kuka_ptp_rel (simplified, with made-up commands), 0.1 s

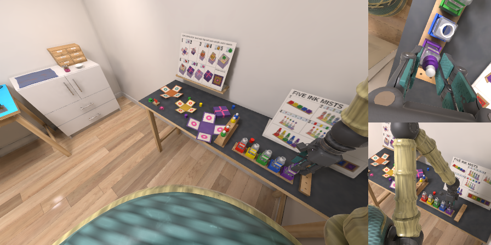R joints 149 -5 -35 137 50 -27 34, 456 -428 107, 1 0 -100, 95 -32 1, 34. Torso joints 594. Camera 128 15 623, 67 14 -73, 21 -98 0

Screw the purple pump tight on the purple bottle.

PTP_REL {A1 1.23, A2 1.97, A3 1.12, A4 -0.03, A5 -4.85, A6 1.53, A7 -7.10}
